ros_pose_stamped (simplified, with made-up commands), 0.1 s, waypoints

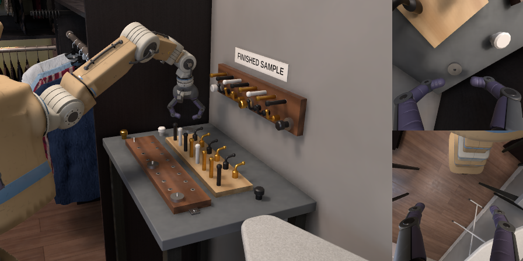R 324 -122 1105, 0 0 -100, 0 100 0, 126, tips 0 -74 146, 0 74 147. L 45 815 911, -9 18 -98, -91 -42 1, 44, tips 0 31 130, 0 -30 131. Base. Camera 919 -323 1423, -55 75 -36, 81 59 1
right_pose: {position: {x: 0.3236, y: -0.1220, z: 1.1051}, orientation: {x: 0.000, y: -1.000, z: -0.001, w: 0.001}}
right_gripper: {position: 0.1261}
right_thumb: {thumb_x: 0.0000, thumb_y: -0.0744, thumb_z: 0.1461}
right_index: {index_x: 0.0000, index_y: 0.0736, index_z: 0.1467}
left_pose: {position: {x: 0.0454, y: 0.8154, z: 0.9114}, orientation: {x: -0.838, y: 0.536, z: 0.085, w: 0.050}}
left_gripper: {position: 0.0440}
left_thumb: {thumb_x: 0.0000, thumb_y: 0.0306, thumb_z: 0.1301}
left_index: {index_x: 0.0000, index_y: -0.0301, index_z: 0.1309}
base: {forward: 0.0000, left: 0.0000, turn_left: 0.000}

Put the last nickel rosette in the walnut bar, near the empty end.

right_pose: {position: {x: 0.3238, y: -0.1229, z: 1.1050}, orientation: {x: 0.000, y: -1.000, z: -0.001, w: 0.001}}
left_pose: {position: {x: 0.0484, y: 0.8269, z: 0.8955}, orientation: {x: -0.869, y: 0.484, z: 0.086, w: 0.047}}
left_thumb: {thumb_x: 0.0000, thumb_y: 0.0298, thumb_z: 0.1303}
left_index: {index_x: 0.0000, index_y: -0.0305, index_z: 0.1303}
base: {forward: 0.0000, left: 0.0001, turn_left: -0.001}
